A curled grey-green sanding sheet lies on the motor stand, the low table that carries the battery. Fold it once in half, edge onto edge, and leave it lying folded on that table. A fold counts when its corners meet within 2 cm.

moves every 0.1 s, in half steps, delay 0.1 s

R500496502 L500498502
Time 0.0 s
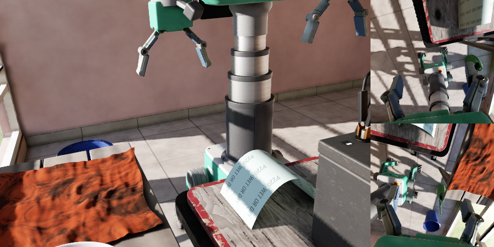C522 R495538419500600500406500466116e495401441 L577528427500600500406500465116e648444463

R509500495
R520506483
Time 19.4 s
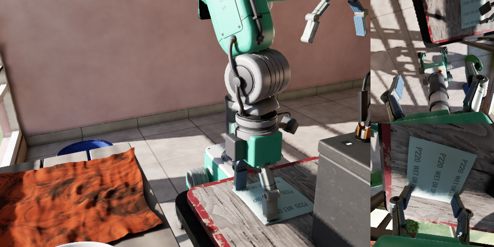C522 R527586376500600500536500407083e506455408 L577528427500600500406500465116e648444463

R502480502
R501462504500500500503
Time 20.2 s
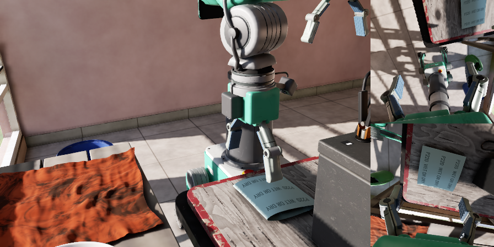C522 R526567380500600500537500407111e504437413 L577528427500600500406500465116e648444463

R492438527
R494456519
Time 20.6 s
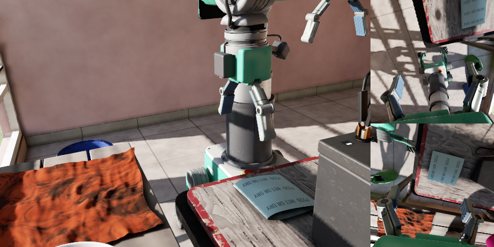C522 R524554385499600499537500407115e501425420 L577528427500600500406500465116e648444463

hold
hold
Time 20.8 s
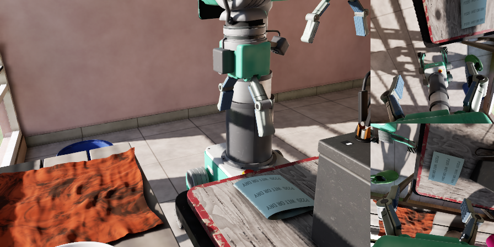C522 R524554386500600500537500407116e500425420 L577528427500600500406500465116e648444463

R500496502
hold
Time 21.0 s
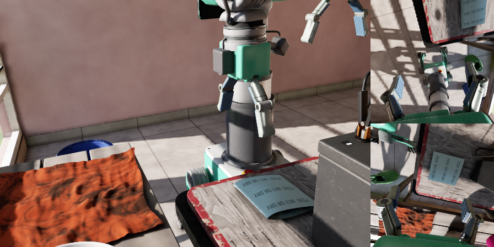C522 R524554386500600500537500407116e500425420 L577528427500600500406500465116e648444463

hold
hold
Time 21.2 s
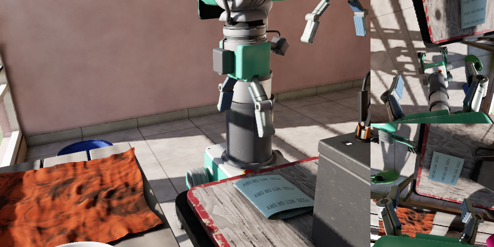C522 R524554386500600500537500407116e500425420 L577528427500600500406500465116e648444463

hold
hold
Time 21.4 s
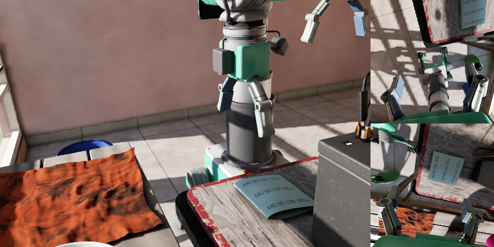C522 R524554386500600500537500407116e500425420 L577528427500600500406500465116e648444463

hold
hold
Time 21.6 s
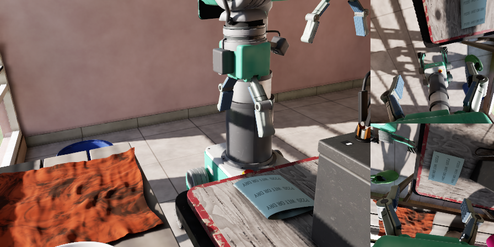C522 R524554385500600500537500407116e500425420 L577528427500600500406500465116e648444463

done
